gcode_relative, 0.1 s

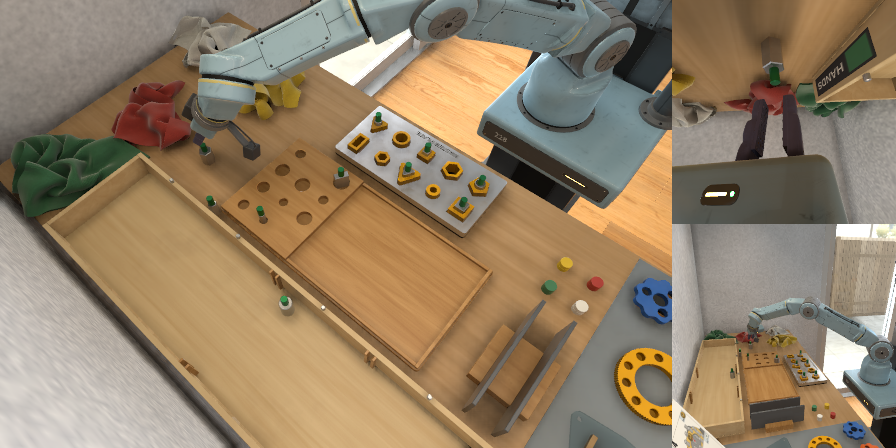R 689 -428 86, 21 -48 -85, 91 42 -1, 19. Base. Camera 918 158 737, -35 -36 -87, -68 73 -3

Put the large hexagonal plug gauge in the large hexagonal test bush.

G91 G1 X1.2 Y-1.2 Z-1.9
